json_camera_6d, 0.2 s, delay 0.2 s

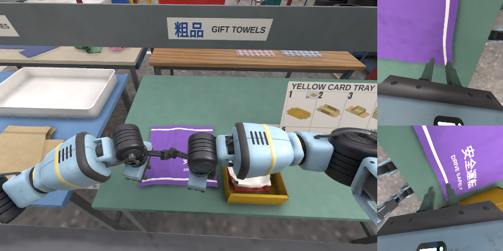R 31 182 565, 0 58 81, 20 -80 57, 28. L -148 160 586, 0 57 82, -20 81 -56, 28. Base. Camera 1397, 0 -67 -75
{"right": {"position": [0.031, 0.182, 0.565], "rotation": [-0.979, -0.166, 0.117, 0.203, -0.795, 0.571], "gripper": 0.028}, "left": {"position": [-0.148, 0.160, 0.586], "rotation": [0.979, 0.168, -0.114, -0.203, 0.805, -0.557], "gripper": 0.028}, "base": [0.000, 0.000, 0.000]}

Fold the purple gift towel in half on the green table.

{"right": {"position": [0.021, 0.176, 0.562], "rotation": [-0.925, -0.311, 0.219, 0.380, -0.752, 0.539], "gripper": 0.034}, "left": {"position": [-0.140, 0.129, 0.602], "rotation": [0.922, 0.329, -0.204, -0.387, 0.771, -0.506], "gripper": 0.034}, "base": [0.000, 0.000, 0.000]}
